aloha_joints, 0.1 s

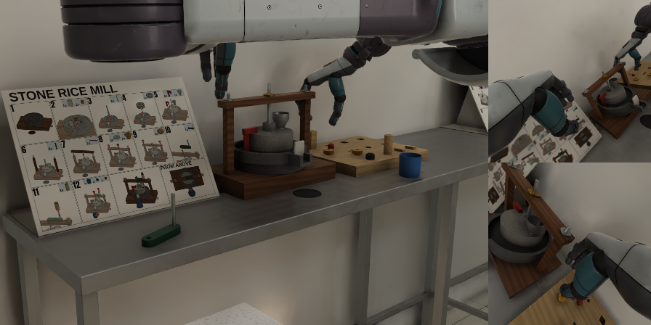R joints 134 54 -122 110 66 -34 40, 754 -196 141, 6 2 -100, 86 50 6, 50, tips 22 22 153, 33 93 154, 9 92 154. L joints 108 85 -81 137 50 -37 50, 615 245 282, 36 -24 -90, -83 35 -42, 47, tips 21 -25 153, 34 -93 155, 9 -92 154. Torso joints 437. Base. Camera -373 957 419, 76 -60 -25, -62 -78 0
[1.877, 1.483, -1.414, 2.393, 0.881, -0.639, 0.867, 0.39, 0.021, -0.025, 0.153, 0.034, -0.093, 0.155, 0.009, -0.092, 0.154, 2.344, 0.946, -2.136, 1.916, 1.160, -0.594, 0.692, 0.42, 0.022, 0.022, 0.153, 0.033, 0.093, 0.154, 0.009, 0.092, 0.154, 0.437, 0.000, 0.000, 0.000]

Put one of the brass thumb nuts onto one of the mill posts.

[1.876, 1.485, -1.397, 2.395, 0.900, -0.646, 0.856, 0.40, 0.021, -0.027, 0.153, 0.034, -0.091, 0.155, 0.009, -0.091, 0.154, 2.332, 0.983, -2.165, 1.863, 1.318, -0.518, 0.432, 0.36, 0.022, 0.024, 0.153, 0.033, 0.089, 0.154, 0.009, 0.089, 0.154, 0.432, 0.000, 0.000, 0.000]
